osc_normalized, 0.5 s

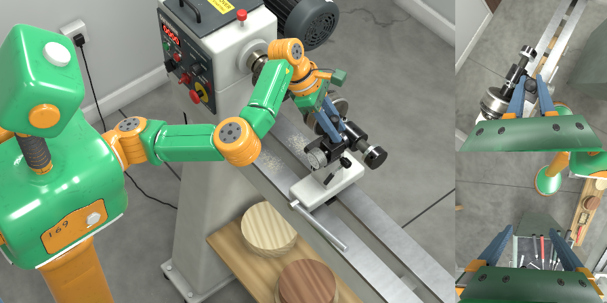R 273 -232 1307, 0 0 -100, 0 100 0, 80. L 256 550 1180, 43 28 -86, 54 -84 -1, 21. Camera 927 -169 2422, -50 33 -80, 60 80 -4

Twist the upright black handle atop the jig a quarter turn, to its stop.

[0.000, 0.000, 0.000, 0.000, 0.000, 0.000, -1.00, 0.009, -0.017, 0.000, -0.001, 0.009, -0.529, 1.00]
